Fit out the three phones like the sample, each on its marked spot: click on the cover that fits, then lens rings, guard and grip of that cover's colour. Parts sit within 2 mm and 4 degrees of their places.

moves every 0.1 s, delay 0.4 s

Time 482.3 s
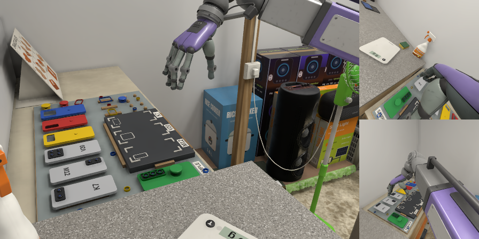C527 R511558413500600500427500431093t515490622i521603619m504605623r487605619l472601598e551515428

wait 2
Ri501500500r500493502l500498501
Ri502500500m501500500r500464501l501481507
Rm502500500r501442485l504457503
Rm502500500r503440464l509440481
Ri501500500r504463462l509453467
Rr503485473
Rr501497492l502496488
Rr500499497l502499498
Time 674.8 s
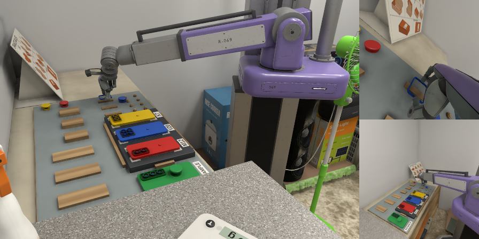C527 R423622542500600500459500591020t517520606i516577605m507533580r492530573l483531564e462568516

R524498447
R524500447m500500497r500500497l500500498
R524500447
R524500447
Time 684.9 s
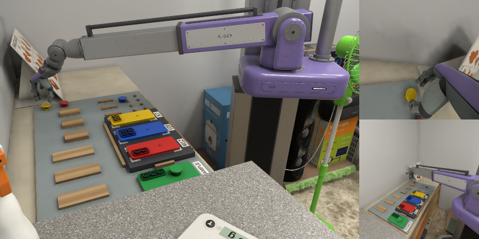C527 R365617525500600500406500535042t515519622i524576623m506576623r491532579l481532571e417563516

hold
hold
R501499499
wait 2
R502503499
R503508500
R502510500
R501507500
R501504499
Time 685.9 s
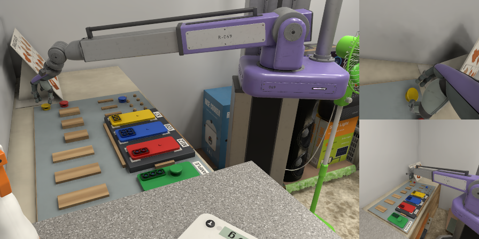C527 R365618524500600500407500536042t515519622i524576623m506576623r491532579l481532571e417564516

R501503499
hold
hold
R501499500
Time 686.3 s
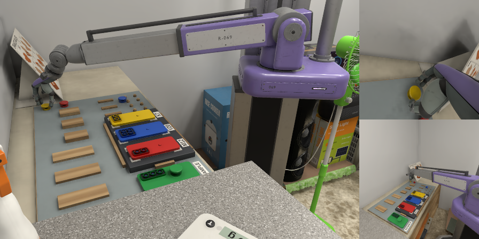C527 R365622525500600500407500536042t515519622i524576623m506576623r491532579l481532571e417568516

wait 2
Rt500503500i500496500m500497500
Rt500507500i500492500m500493500
Rt500510500i500490500m500490500
Rt500509500i500494500m500495500
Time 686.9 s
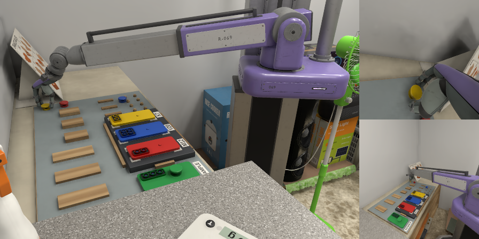C527 R365623525500600500407500536042t515519622i524576623m506576623r491532579l481532571e417569516

Rt500501500i500497500m500500499
Rt501506498i499496499m500498499r501499498l501500499
Rt501510496i499493498m500495498r501499496l502499496
Rt501513496m500494498
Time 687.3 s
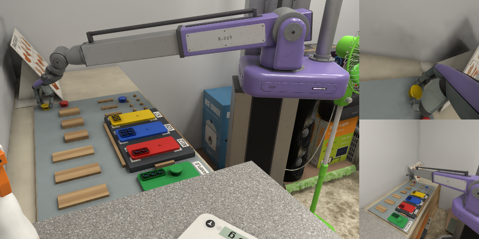C527 R365623525500600500407500536031t515524622i524570623m507570623r491532579l481532571e417569516

R501496499i499492499m499494499r500499496l502499496
R501490499r500499496l502499496
R503481498r500499496l501499496
R507472497500502500500m500494498r500499496l501499496
R519471494500506500500r500499496l501500497
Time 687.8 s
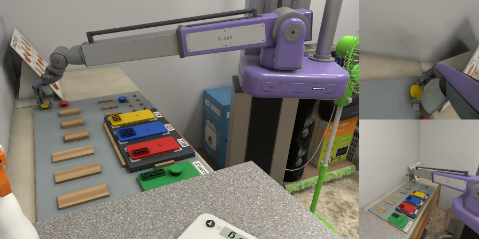C527 R365623525500600500407500536030t515524622i524569623m507569622r492531575l483531567e417569516

R536477489500511500500t502513497r500499496l501500497
R549486484500514500500r500499496l500500498
R555493481500516499500r500499496l500500498
R556498481500517499500
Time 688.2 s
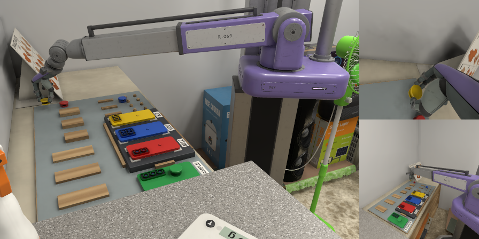C527 R367615524500600500407500537030t515524622i524569623m506569623r492529571l484530562e418563515

R556500482500517499500r500500497l500501499
R556500482500517500500
R556500481500517500500
R556500482500517499500r499501497
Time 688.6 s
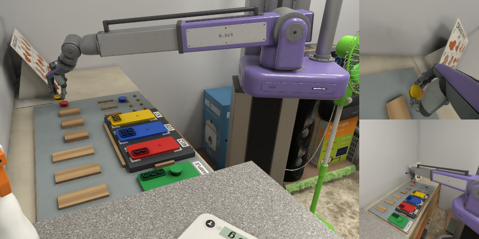C527 R386610518500600500416500555030t515524622i524569623m506569623r492528567l484530558e434557507

R556500481500517499500
R556499482500517499500
R556500481500517499500
R556500481500517499500
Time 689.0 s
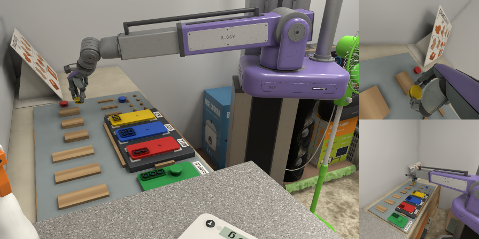C527 R407610511499600500431500573030t515524622i524569623m506569623r492528565l483531557e453557496

R555500482500517499500
R556500482500517498500
R556500482500517498500
R553501482500516499500
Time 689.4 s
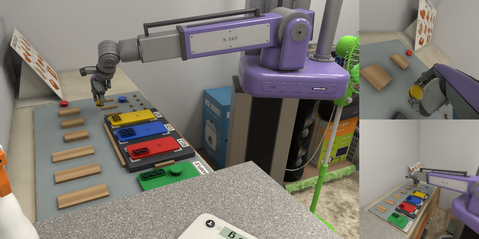C527 R430610504499600500450500587030t515524622i524569623m506569623r492529564l483531557e470557486

R548501484500515499500
R535504488500511499500
R519509493
R506511497
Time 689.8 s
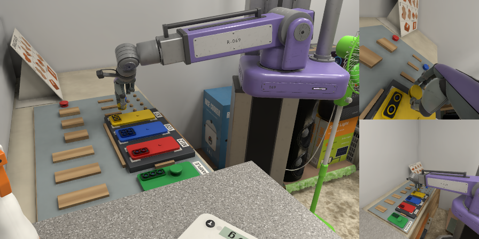C527 R451610497499600500471500596030t515524622i524569623m506569623r492529564l483531557e486556478

hold
hold
R501499500
hold
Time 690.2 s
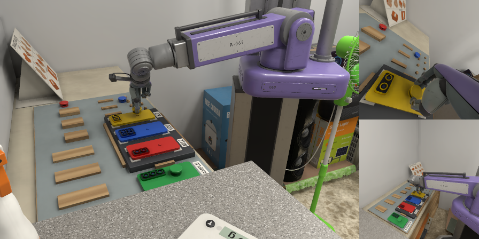C527 R463613493499600500483500599030t515524622i524569623m506569623r492529564l483531557e496558473

hold
hold
R500500500500501500500
hold
R500500500
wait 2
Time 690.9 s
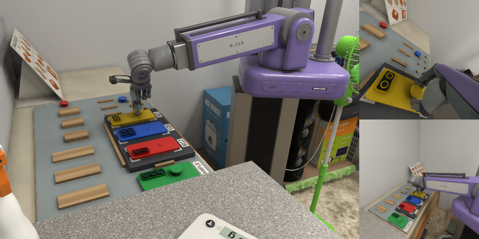C527 R463614493500600500483500599030t515524622i524569623m506569623r492529564l483531557e496559473

R500501500
R500503501
R501503501
R501502500
hold
R500501500
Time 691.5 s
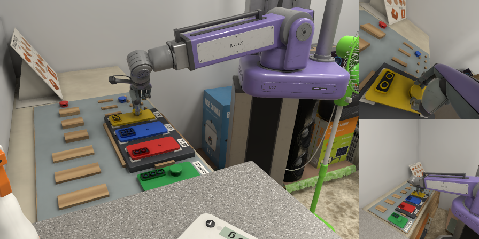C527 R463614493500600500484500599030t515524622i524569623m506569623r492529564l483531557e495559473

hold
hold
Rt501509498i499494499m500497499r500500499
Rt500503500i500498500m500499500l501500500
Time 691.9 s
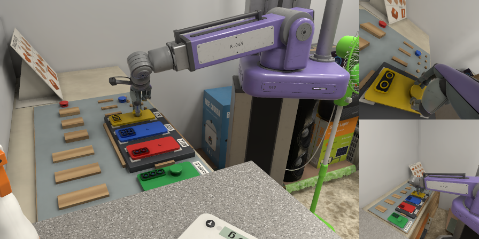C527 R463615493500600500484500599029t515524622i524568623m506569623r492529564l483531557e495560473

Rt500499500i500501500m500501500r499500500l499500500
Rr499500500l499500500
Ri500501500m500501500r500500499l500500501
Rt500499500i500501500m500501500r501500500l501500500
Rt500497500i500503500m500503500
Rt500494500i500506500m500505500r500500503l500500502
Rt500496500i500506500m500505500l500500508
Rt500499500r499501509l500501510
Rt500501500i500501499l500501506
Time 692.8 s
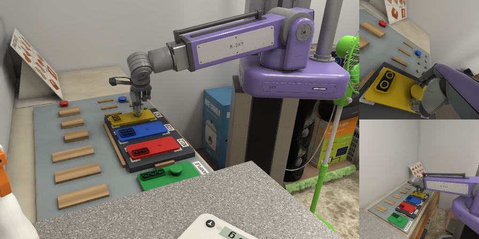C527 R463615493500600500484500599034t515522622i524570623m506571623r492529565l482531556e495560473

Rr500501504
Rt500501500r500501503l500501502
R501496499r500501503l500501503
R501492499r500501503l500501505
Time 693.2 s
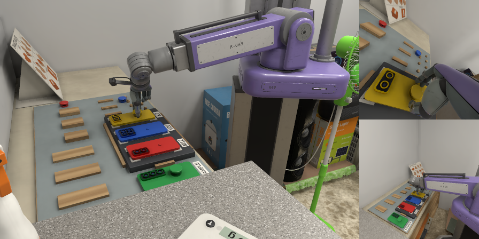C527 R463615493500600500484500599044t515518622i524577623m506576623r492529572l482531564e495560473

R500490499
R500490500l500500502
Rl500500501
hold
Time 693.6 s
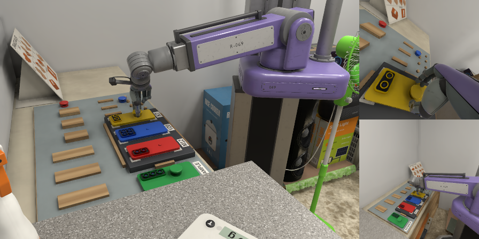C527 R463614493500600500484500599043t515519622i524576623m506576623r492530576l482532567e495560473

hold
Rt500502500i500499500m500498500
Rt500505500i500495500m500495500
Rt500508500i500492500m500492500
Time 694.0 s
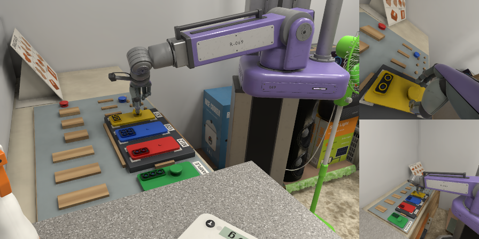C527 R463611493500600500484500599043t515519622i524576623m506576623r492531578l482532570e495557473

Rt500510500i500490500m500490500
Rt500511500i500491500m500489500
Rt500511500i500491500
Rt500504500i499497500m500495500
Rt500504500i499497500m500497500
Ri500497499
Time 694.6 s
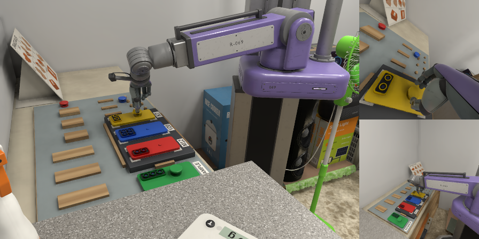C527 R463611493500600500484500599027t515526622i524568623m506568623r492531578l482532570e495557473

Rt501509497i499495499m500495498r500500499l501500500
Rt500501500i500501500m500499500r499500500l500500501
R501503499i500501500l500500501
R501506499t500502500m500499500
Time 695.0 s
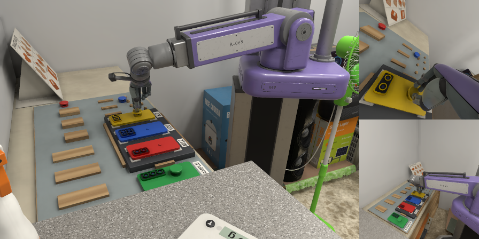C527 R463611493500600500484500599010t515535622i524562623m506559623r492531578l482532570e495557473

R500508499t502513495i499495499m500494497r500499497l501500497
R500511500t502515493i499494498m500492496r501499496l502499496
R500512501i499495499r501499496
R500511500t501507497m500498499r500499496l502500496
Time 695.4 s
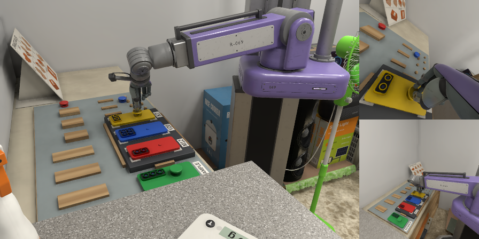C527 R463612493500600500484500599005t515539622i523560622m506557623r491531578l481532570e495558473

Rt501508496i500497499m500498499r500499496l502500496
R500509499t501507497m500499500r500499496l501500496
R500507499t500503499i500499500m500501501r500499496l501499496
R500503499t499500501i500501501m500502502r500499496l500499496
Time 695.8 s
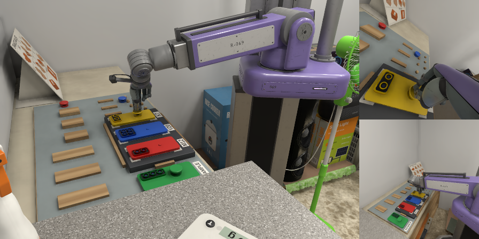C527 R463613493499600500484500599000t516547618i523555621m506551619r492530575l483531567e495559473

R500500499t500504499i500499500m500500501r500499496l500500497
R500498500t500502500i500499500m500501501r500499496l500500498
R500498500t500499500i500499500m500502501r500500496l500501498
Rt499491503i501502501m500506502r499504508l499502512
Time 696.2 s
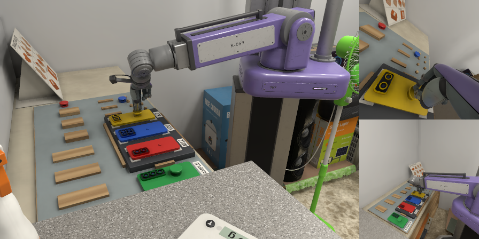C527 R463613493499600501484499599000t517546618i523555621m506552620r492529571l484531561e495559473

Rr499504512l499502513
hold
Ri500501500r500501503
R497497501t499493501i500503501m500503501
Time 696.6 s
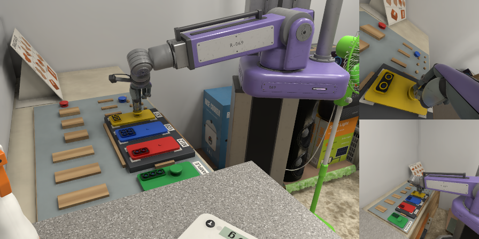C527 R463613493500600500484500599000t516545619i523556621m506553621r492528566l483531558e495558473

R492492503500499500500t499489501i500507501m500507500l500500501
R482491508500498500500t500488500i500509501m500509500
R469495515500497500500t500490500i500510501m500510500
R457498520500496500500t500491500i500511500m500511500
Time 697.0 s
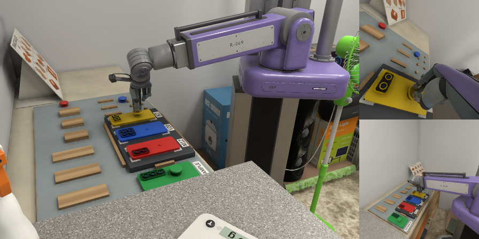C527 R463612493500600500484500599004t516539621i524558622m506558622r491532578l482532570e495558473

R450500523500495500500t500493500i500509499m500509500
R448501524500495501500
R447501525500495501500
R446501525500495501500
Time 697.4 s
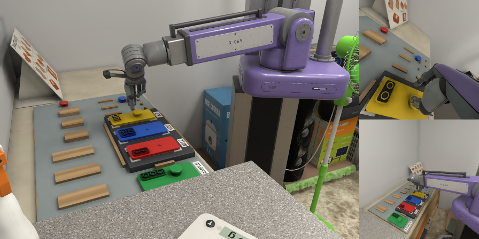C527 R457610496500600500482500598026t515526622i524567623m506567623r491532578l482532570e489556476

R446500524501495501500
R447501524501495501500
R447501525500495501500
R447500525500495501500
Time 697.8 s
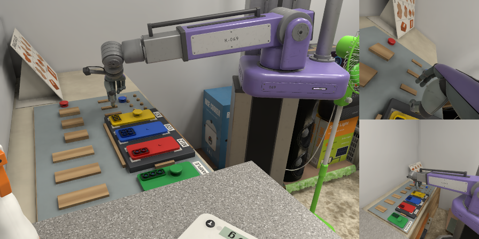C527 R436610506501600499475501597041t515520622i524576623m506576623r491532578l482532570e471557484

R448500524500495501500
R448500524501495501500
R447500524500495501500
R451503523500496501500
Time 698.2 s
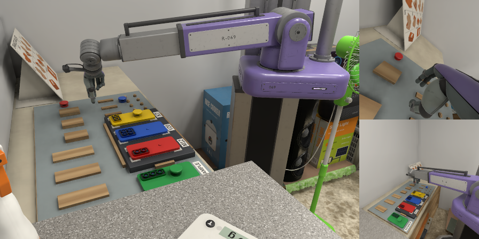C527 R414611516501600499469501595042t515519622i524576623m506576623r491532578l482532570e451557492

R458509519500496501500
R472515513
R486517505
R497513500
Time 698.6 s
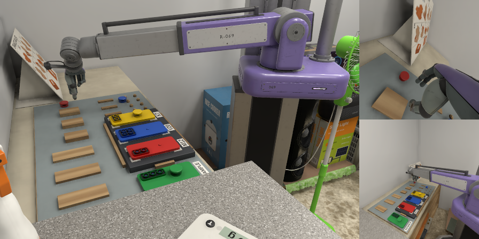C527 R393611526501600500462501593042t515519622i524576623m506576623r491532578l482532570e432558501

R501506499
hold
hold
R502504500
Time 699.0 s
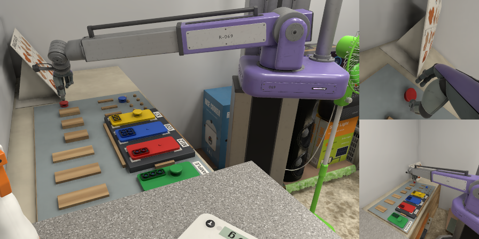C527 R381617532501600499459501591042t515519622i524576623m506576623r491532578l482532570e420563507

R503509500
R503510500
R502507500
R501504500
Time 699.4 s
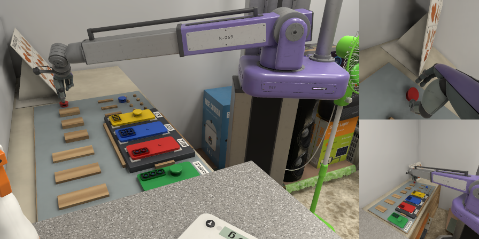C527 R381618532500600499459501591042t515519622i524576623m506576623r491532578l482532570e420564507

R500503500
hold
hold
R501499499
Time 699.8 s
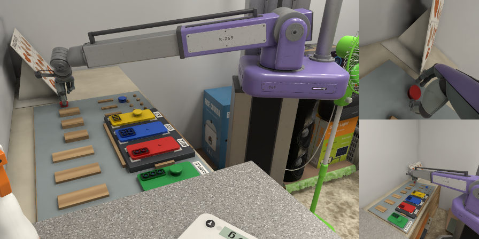C527 R381622532500600500459501591042t515519622i524576623m506576623r491532578l482532570e421567507

hold
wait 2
Rt500502500i500499500m500498500
Rt500506500i500496500m500495500
Rt500509500i500492500m500492500
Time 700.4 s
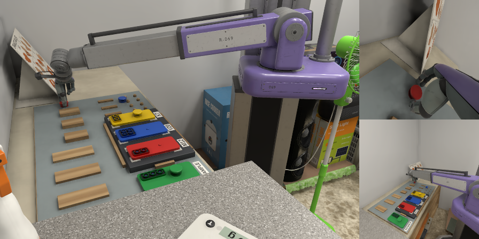C527 R381623532500600500459501591042t515519622i524576623m506576623r491532578l482532570e421568507

Rt500505500i500490500m500490500
Rt500499500i500494501m500499500
Rt501506498i499503500m500500499r500499499l501500500
Rt502512496i499502499m500499498r500499496l501499497
Rt502514496i499499499m500495498l502499496
R501498500t501510497i499495498m500493498r500499496l502499496
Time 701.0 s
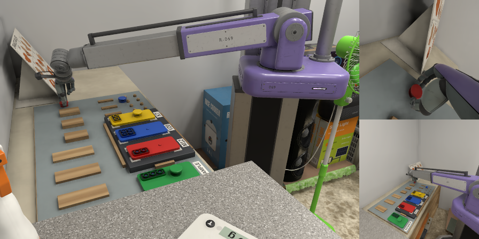C527 R381623532500600500459501591031t515524623i524570623m506570623r491532578l482532570e421568507

R501493500501499501500t500510498i499492499m500490498r500499496l502500496
R502486499m500491498r500499496l501499496
R504476496500500500500t500511498r500499496l501499496
R509469492500501500500t500511497i500496499m500495498r500499496l501499496
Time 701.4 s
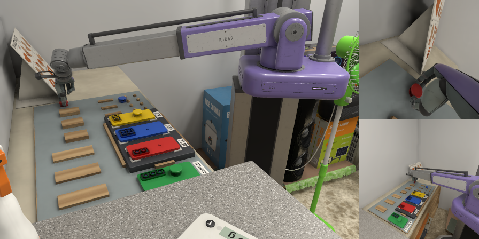C527 R381623532500600500459501591030t516527621i524573623m506571623r492531575l483531567e421568507

R522471482500503500500t500510498i500498500m500496499r500499496
R534479471500505500500r500499496
R543488464500506500500i499496500m500495499r500499496l500501499
R545495462500506499500t501510497i499495499m500493498r500500496l500501499
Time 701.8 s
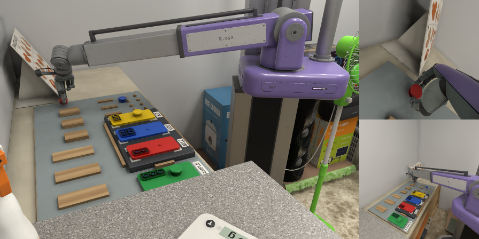C527 R382618532500600500459500591030t515525622i524571623m506569623r492530572l484530562e422565507

R546499462500507499500t501511497i499494499m500492498r500500496l500501499
R546500461500507499500t501512497l500501499
R546500461500507500500r500500497
R545500462500506500500r500500497
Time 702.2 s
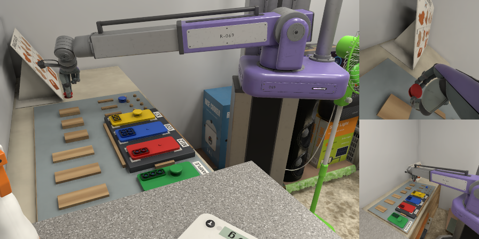C527 R393609522499600500464500593030t515526622i524572623m506570623r492529568l484530559e432557497

R546500462499506499500
R546500462499506499500
R546500461500507499500
R546500461500507499500
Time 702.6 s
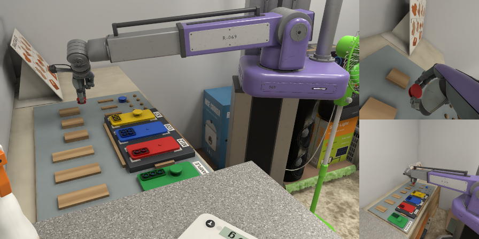C527 R411609507499600501472499596029t515526622i524571623m506570623r492529565l483531557e448556484

R545500462500507499500
R545500462499506499500
R545500462499506499500
R546500461499507499500
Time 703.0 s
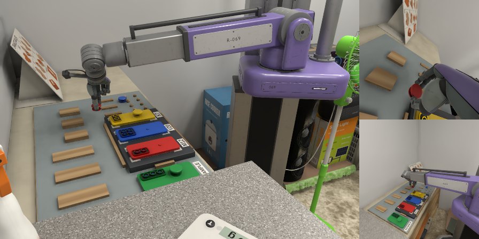C527 R429609492499600500481499598029t515526622i524571623m506570623r492529564l483531556e463556470

R546500461500507499500
R545500462500506499500
R545500462500506499500
R545500462499507499500
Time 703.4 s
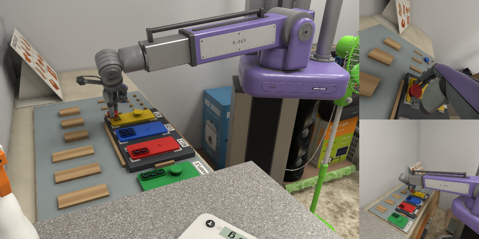C527 R446609477499600500489500599029t515526622i524571623m506570623r492529564l483531556e477556458

R545500461499507499500
R545501462499507499500
R541502466500506499500
R535504471500505499500
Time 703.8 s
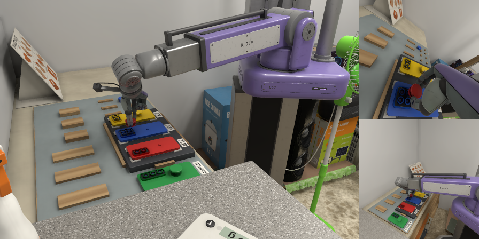C527 R464609461499600501498499600029t515526622i524571623m506570623r492529564l483531556e491556445

R521509482
R509513492
R501510498
R500504500t500508498i500496499m500495498
